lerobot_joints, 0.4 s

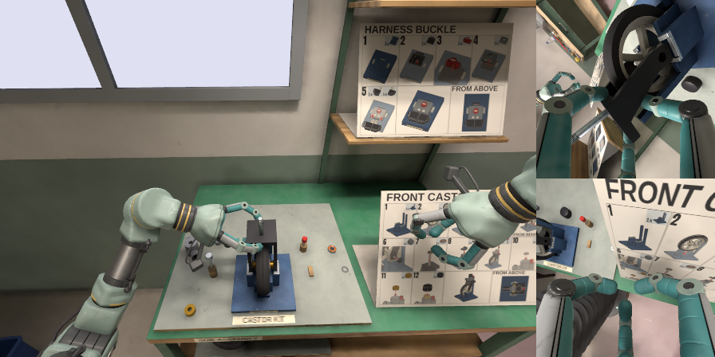R joints 82 74 -67 124 -115 96 -55, 434 -307 230, 28 28 -92, -20 -92 -34, 26, tips 0 -21 133, 18 10 132, -18 10 132. L joints 30 23 -13 114 -130 103 104, 469 58 178, 15 -88 -45, 9 47 -88, 55, tips 0 29 142, 37 -13 145, -36 -14 145. Torso joints 423. Base. Camera 113 4 614, 80 5 -60, 6 -100 0
{"right_j1.pos": 81.6, "right_j2.pos": 73.8, "right_j3.pos": -67.2, "right_j4.pos": 123.7, "right_j5.pos": -115.0, "right_j6.pos": 96.4, "right_j7.pos": -54.9, "right_grip.pos": 18, "right_thumb_x.pos": 0.0, "right_thumb_y.pos": -20.7, "right_thumb_z.pos": 132.7, "right_index_x.pos": 18.3, "right_index_y.pos": 10.3, "right_index_z.pos": 132.4, "right_middle_x.pos": -18.1, "right_middle_y.pos": 10.2, "right_middle_z.pos": 132.5, "left_j1.pos": 29.8, "left_j2.pos": 23.1, "left_j3.pos": -12.6, "left_j4.pos": 114.4, "left_j5.pos": -129.6, "left_j6.pos": 103.3, "left_j7.pos": 104.2, "left_grip.pos": 39, "left_thumb_x.pos": 0.0, "left_thumb_y.pos": 29.4, "left_thumb_z.pos": 142.1, "left_index_x.pos": 36.6, "left_index_y.pos": -13.3, "left_index_z.pos": 144.5, "left_middle_x.pos": -36.0, "left_middle_y.pos": -14.1, "left_middle_z.pos": 144.8, "t1.pos": 423.3, "forward.pos": 0.0, "left.pos": 0.0, "turn_left.pos": 0.0}

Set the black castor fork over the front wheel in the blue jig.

{"right_j1.pos": 81.6, "right_j2.pos": 73.8, "right_j3.pos": -67.2, "right_j4.pos": 123.7, "right_j5.pos": -115.1, "right_j6.pos": 96.4, "right_j7.pos": -54.9, "right_grip.pos": 18, "right_thumb_x.pos": 0.0, "right_thumb_y.pos": -20.6, "right_thumb_z.pos": 132.7, "right_index_x.pos": 18.3, "right_index_y.pos": 10.4, "right_index_z.pos": 132.3, "right_middle_x.pos": -18.2, "right_middle_y.pos": 10.3, "right_middle_z.pos": 132.4, "left_j1.pos": 29.2, "left_j2.pos": 24.1, "left_j3.pos": -12.3, "left_j4.pos": 116.1, "left_j5.pos": -131.0, "left_j6.pos": 103.5, "left_j7.pos": 106.3, "left_grip.pos": 29, "left_thumb_x.pos": 0.0, "left_thumb_y.pos": 29.2, "left_thumb_z.pos": 142.1, "left_index_x.pos": 20.2, "left_index_y.pos": -11.5, "left_index_z.pos": 141.0, "left_middle_x.pos": -20.4, "left_middle_y.pos": -12.2, "left_middle_z.pos": 141.4, "t1.pos": 423.3, "forward.pos": 0.2, "left.pos": 0.0, "turn_left.pos": 0.0}
